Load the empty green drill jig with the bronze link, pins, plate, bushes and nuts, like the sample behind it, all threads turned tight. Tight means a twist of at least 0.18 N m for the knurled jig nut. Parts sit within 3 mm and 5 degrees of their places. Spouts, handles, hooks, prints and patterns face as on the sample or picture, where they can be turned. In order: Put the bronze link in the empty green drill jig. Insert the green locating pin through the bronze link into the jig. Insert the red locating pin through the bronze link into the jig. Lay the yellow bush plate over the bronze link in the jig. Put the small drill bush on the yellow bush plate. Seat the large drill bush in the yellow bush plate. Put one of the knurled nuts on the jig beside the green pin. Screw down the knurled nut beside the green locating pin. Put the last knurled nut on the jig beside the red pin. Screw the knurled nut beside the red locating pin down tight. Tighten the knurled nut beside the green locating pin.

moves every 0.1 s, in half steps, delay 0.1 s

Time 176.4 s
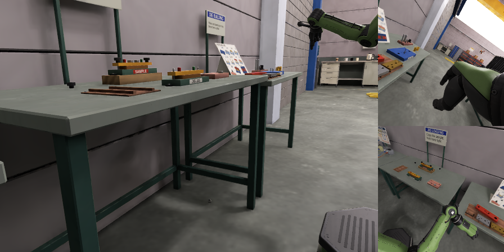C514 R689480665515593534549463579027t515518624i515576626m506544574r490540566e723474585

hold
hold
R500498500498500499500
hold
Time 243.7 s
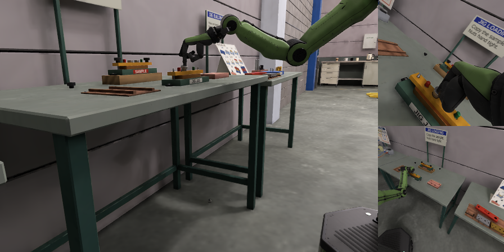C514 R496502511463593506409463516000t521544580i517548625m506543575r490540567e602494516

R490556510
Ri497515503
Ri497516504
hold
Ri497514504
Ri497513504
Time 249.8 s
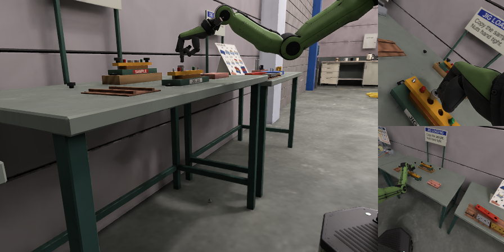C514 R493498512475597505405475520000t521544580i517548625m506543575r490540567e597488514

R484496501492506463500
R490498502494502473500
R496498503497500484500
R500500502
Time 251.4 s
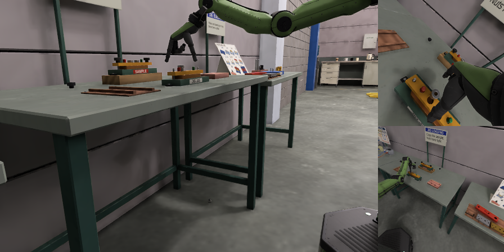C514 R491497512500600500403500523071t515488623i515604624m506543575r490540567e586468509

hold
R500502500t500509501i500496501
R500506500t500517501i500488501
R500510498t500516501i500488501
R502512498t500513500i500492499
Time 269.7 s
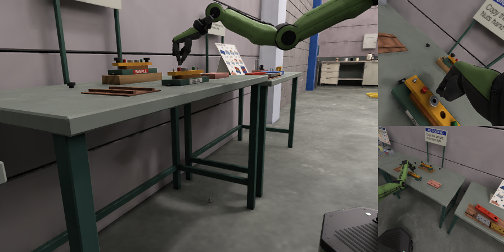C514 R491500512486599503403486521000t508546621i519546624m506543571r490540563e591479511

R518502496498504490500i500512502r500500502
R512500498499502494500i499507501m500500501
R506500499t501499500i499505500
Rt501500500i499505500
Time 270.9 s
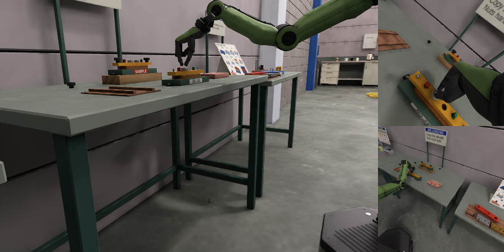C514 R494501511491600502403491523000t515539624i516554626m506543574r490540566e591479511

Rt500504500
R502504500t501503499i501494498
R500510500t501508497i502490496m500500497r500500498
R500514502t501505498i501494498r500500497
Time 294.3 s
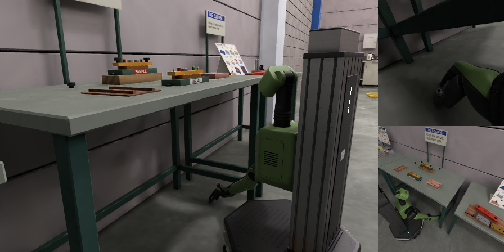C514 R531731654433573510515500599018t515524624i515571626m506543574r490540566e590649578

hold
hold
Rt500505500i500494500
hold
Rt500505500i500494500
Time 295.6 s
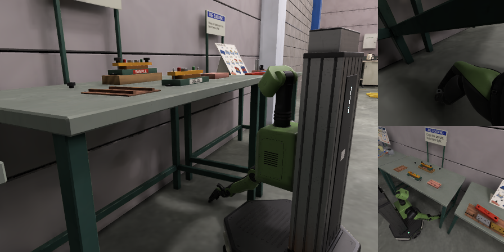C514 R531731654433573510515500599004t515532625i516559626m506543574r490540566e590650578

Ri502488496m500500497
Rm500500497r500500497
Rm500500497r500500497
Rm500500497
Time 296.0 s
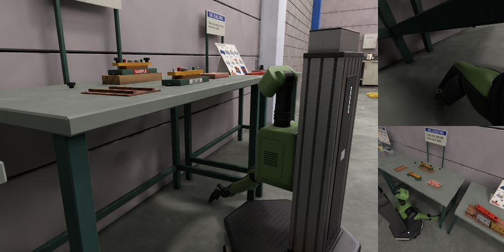C514 R531731654433573510515500599003t515533624i516558626m506544571r490540563e590650578

Rm500500497r500500497
hold
R500496500m500500497r500501497
R498488499
R493484489501498498500m500500497r500501498
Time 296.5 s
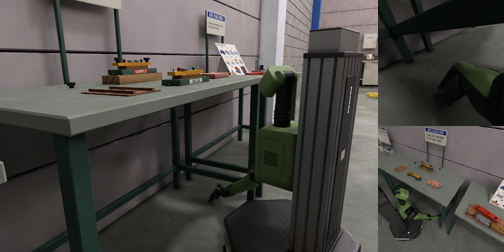C514 R531730654433573510515500599003t515533624i516558626m507544566r490541558e591650577

R485482473500494496500
R475484459500490494500
R472484451500488494500m500501499r500502499
R470486448500488494500
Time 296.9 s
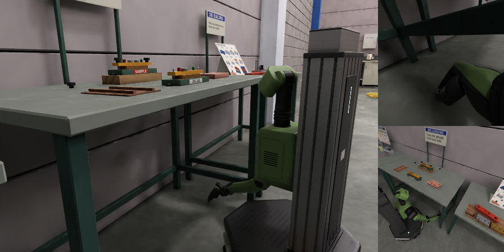C514 R528727649435575507510499599003t515533624i516558626m507544564r490542556e597656570

R471488453500488494500
R480492469
hold
R497500497500500500500
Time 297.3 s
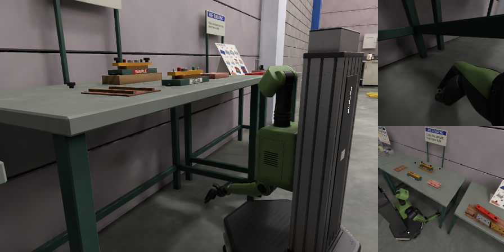C514 R523724640437578502502499600004t515533624i516558626m507545563r490543555e598660563

hold
hold
R500500500500500500500
hold
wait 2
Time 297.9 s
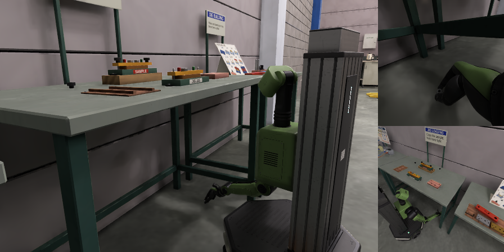C514 R523725639437578502502499600004t515533624i516558626m507545563r490543555e598660563

R499498497
hold
R500500500
hold
R500500500
hold
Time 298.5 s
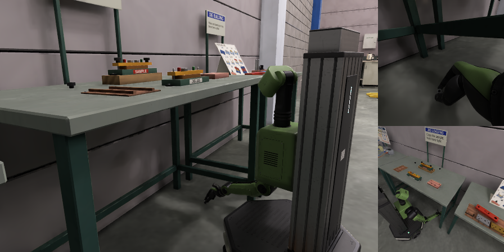C514 R522724639437578502502500600004t515533624i516558626m507545563r490543555e598660563

R499500497
hold
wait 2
R500494500
R500482500e500482500
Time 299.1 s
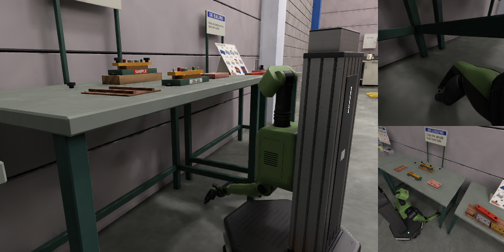C514 R522724639437578502502500600004t515533624i516558626m507545563r490543555e598660563

R500466500e497464501
R500454500e497454501
R500460500e497456501
R500470500e497466501
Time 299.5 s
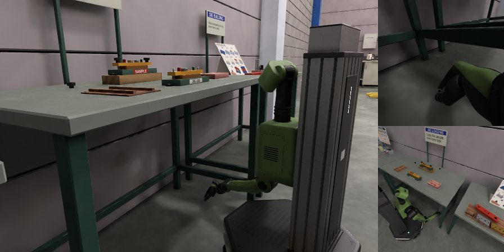C514 R522718639437578502502500600004t515533624i516558626m507545563r490543555e598654563

Re497484501
hold
hold
hold
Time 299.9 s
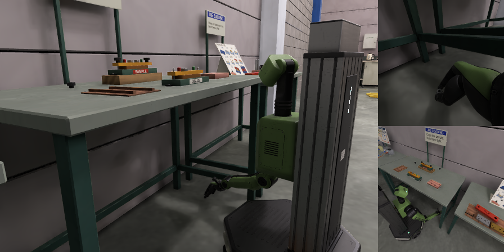C514 R522714639437578502502500600004t515533624i516558626m507545563r490543555e598650563

R500498500
R499498497
R499492491499498497500
R499484480500496496500
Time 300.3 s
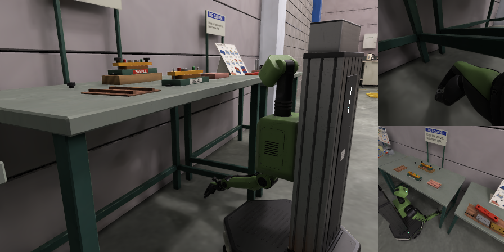C514 R522714638437578501502500600004t515533624i516558626m507545563r490543555e598650563

R501466464501492492500
R506448451504488489500
R514432452508484486500
R525424456512482485500
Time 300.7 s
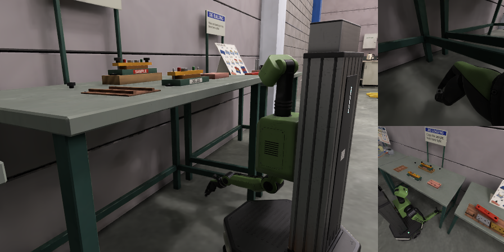C514 R524703629444583498493497600004t515533624i516558626m507545563r490543555e605654554

R530420460514482486500
R531418463514482486500
R533416463516482485500
R533418463516482485500
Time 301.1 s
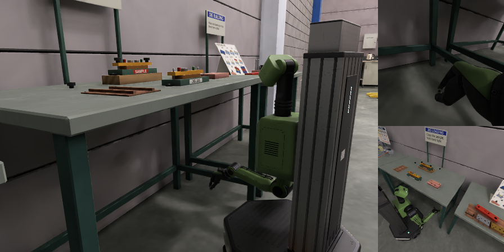C514 R531688622453588501481489598004t515533624i516558626m507545563r490543555e613655549

R533420463515484484500
R531420463515484484500
R531420463516484487500
R533420463516484487500
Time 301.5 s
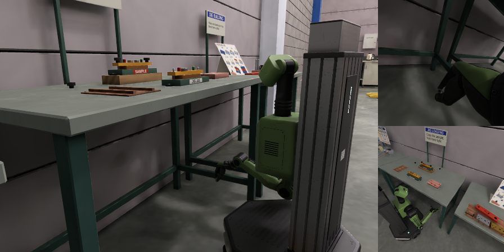C514 R539671614463593506467481593004t515533624i516558626m507545563r490543555e620656546

R532424465515486484500
R526432469512486485500
R519450477510490491500
R512468485507494494500
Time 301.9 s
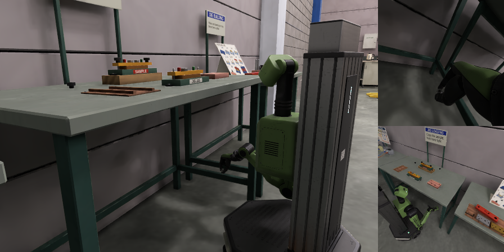C514 R546655608472595513456475586004t515533624i516558626m507545563r490543555e623656546

R505486493
hold
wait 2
R500498500
B499500502
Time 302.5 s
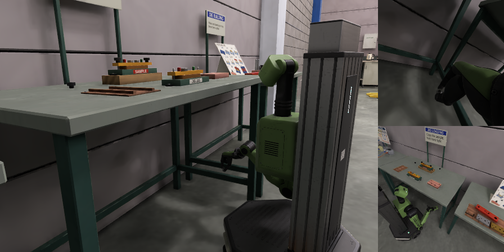C514 R547653606473595514454475585004t515533624i516558626m507545563r490543555e623655547

B496500508
B492500517
B487500526
R498500499 B483499534
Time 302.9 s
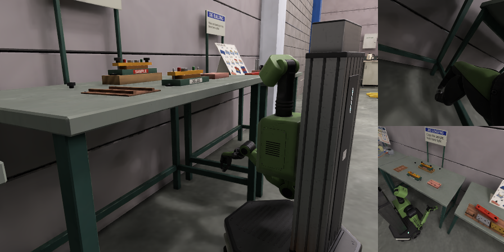C514 R546653604473595513452475584004t515533624i516558626m507545563r490543555e623655546

B479499542
B476499549
B473499554
R498500499 B469498562
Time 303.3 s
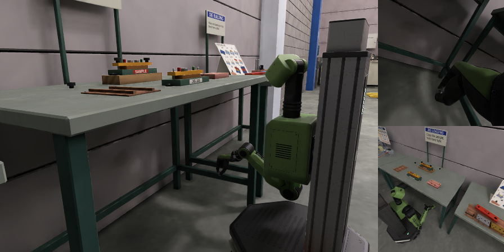C514 R539653591471595510442475577004t515533624i516558626m507545563r490543555e622655543

B466498568
R499498497500500500500 B464498572
B462497575
B461497580
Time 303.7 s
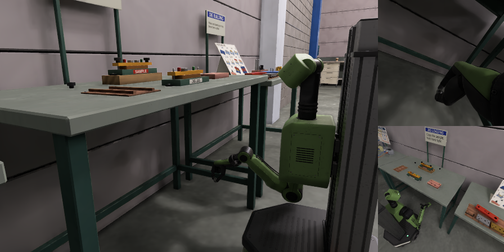C514 R531653568470595504428475564004t515533624i516558626m507545563r490543555e622656538

B460497580
B459497581
B459497582
B460497581
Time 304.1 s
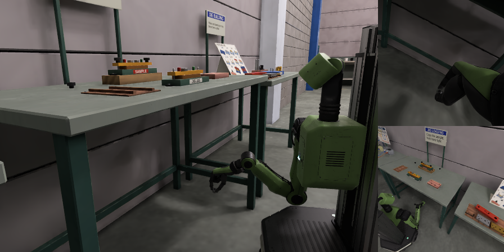C514 R528653539470595496414475545004t515533624i516558626m507545563r490543555e623656532

B461497580
B462497577
B463497573
R500500500 B465497568
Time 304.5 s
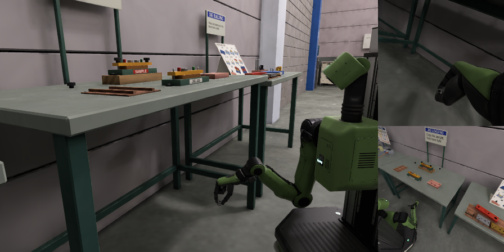C514 R531653510472595489406475523004t515533624i516558626m507545563r490543555e626656526

B468497562
B472498556
B475498549
R500500500 B478498542
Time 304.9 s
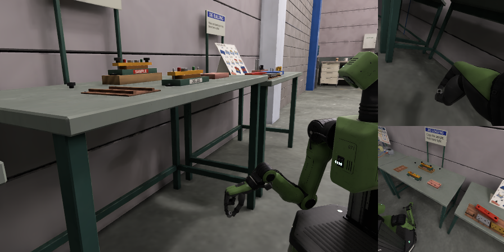C514 R540653488474595484403475504004t515533624i516558626m507545563r490543555e629656522

B482499535
R500500500 B486499526
B491499520
R500500500 B495499512
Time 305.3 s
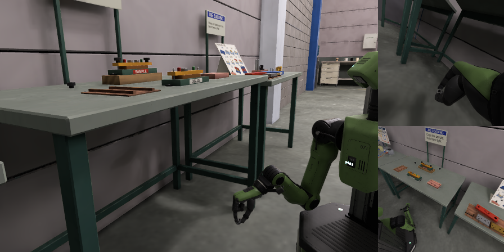C514 R547653476476595481404475493004t515533624i516558626m507545563r490543555e632656521

R500500502t501512496i502490497
hold
R500500500
hold
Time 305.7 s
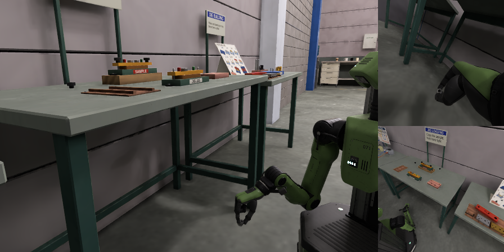C514 R547653475477595481404475492003t515534624i516559626m507545563r490543555e632655521

hold
hold
hold
B500500500
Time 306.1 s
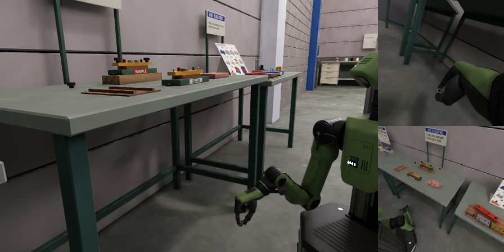C514 R547653475477595481404475491003t515534624i516559626m507545563r490543555e632655521

R500496500
R500490500e500492500
R500484500e502482500
R500478500e502476502
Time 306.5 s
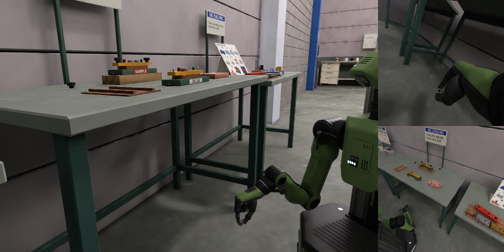C514 R547651475477595481404475491003t515534624i516559626m507545563r490543555e632654521

R500474500e500472500
R500466500e500466500
R500460500e500460500
R500454500e498458500
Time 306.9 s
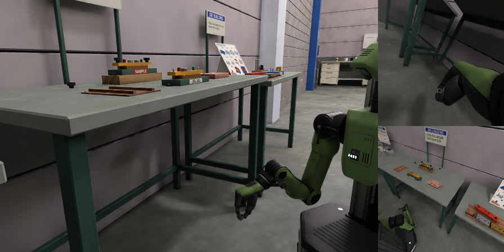C514 R547645475477595481404475491003t515534624i516559626m507545563r490543555e632649521

R500448500e494458498
R500448500e494458498
R500454502e496458500
R500460502i501488496e500458500
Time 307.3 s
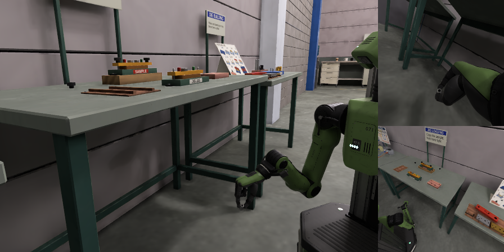C514 R547634475476595481404475492003t515534624i516559626m507545563r490543555e631639520

R500460500e502458500
R500456500e500458500
R500456500e498458500
R500460500e500458500
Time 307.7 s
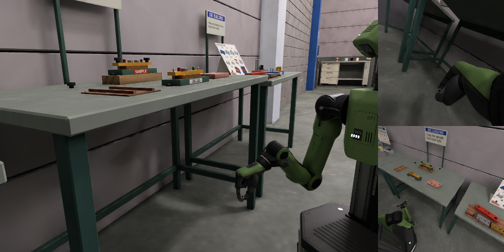C514 R547623475477595481404475492003t515534624i516559626m507545563r490543555e631628520

R500458500e500458500
R500456500e500458500
R500458500e500458502
R500458500e500458500
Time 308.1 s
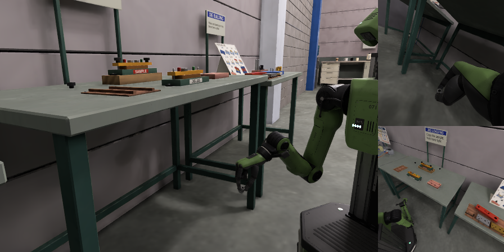C514 R547615475477595481404475492003t515534624i516559626m507545563r490543555e631621520

R500458500e500458500
R500458500e500458502
R500458502e500458502
R500458502e500458502
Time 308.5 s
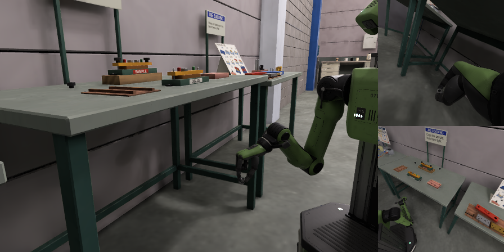C514 R547605475477595481404475492003t515534624i516559626m507545563r490543555e631609520

R500458500e500458500
R500456500e498458498
R500458500e500458500
R500456500e498458500
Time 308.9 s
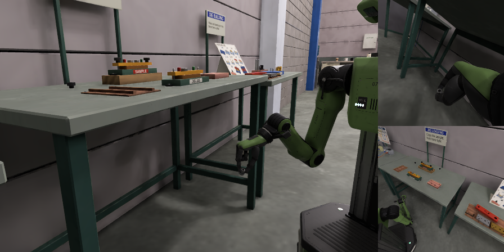C514 R547597475477595481404475492003t515534624i516559626m507545563r490543555e631602520

R500458500e500458500
R500456500e498458500
R500458500e500458500
R500458500e500458500
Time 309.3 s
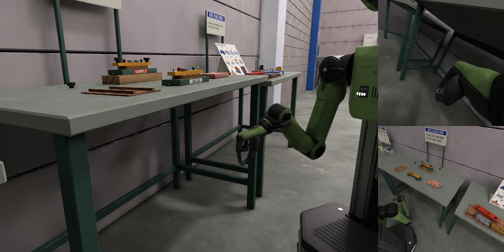C514 R547588475477595481404475492003t515534624i516559626m507545563r490543555e631593520

R500458500e500458500
R500456500e500458500
R500458500e500458500
R500458500e500458502
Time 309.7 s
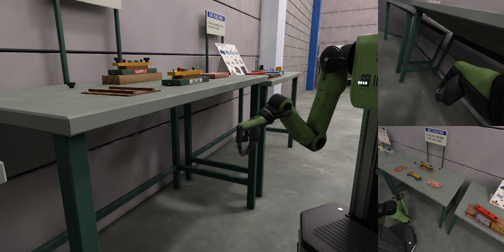C514 R547578475477595481404475492003t515534624i516559626m507545563r490543555e631584520

R500458500e500458500
R500456500e498458500
R500458500e500458500
R500458500e500458502
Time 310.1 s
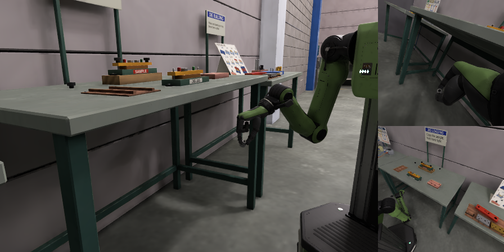C514 R547569475477595481404475492003t515534624i516559626m507545563r490543555e631575520

R500458502e500458502
R500458502e500458502
R500460500e500458500
R500462500e502458500
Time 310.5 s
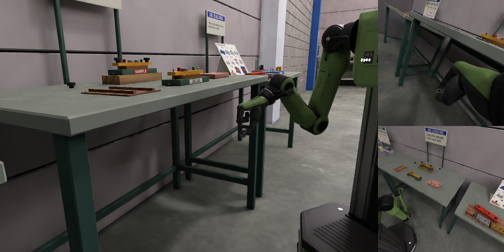C514 R547560475477595481404475492003t515534624i516559626m507545563r490543555e631566520

R500468500e506458504
R500474500e506466504
R500480500e502478502
R500488500e500490500
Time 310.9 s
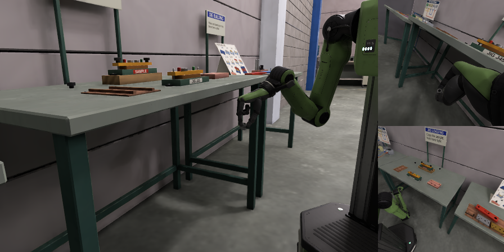C514 R547554475477595481404475491003t515534624i516559626m507545563r490543555e632557521

R500494500
hold
hold
R500494500
R500486500e498488500
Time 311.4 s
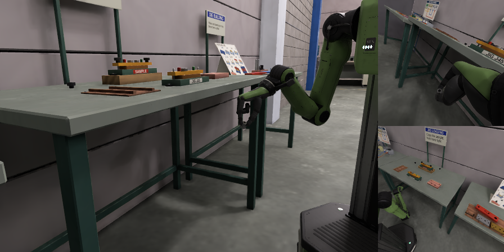C514 R547553475477595481404475491003t515534624i516559626m507545563r490543555e632556521

R500472500e500472500
R500460500e500460500
R500450500e496458498
R500446500e492458496
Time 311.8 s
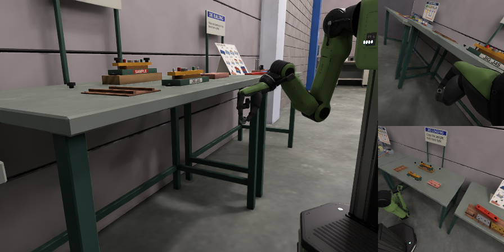C514 R547546475477595481404475492003t515534624i516559626m507545563r490543555e632548521

R500454500e496458498
R500456500e498458500
R500458500e500458500
R500458500e500458500
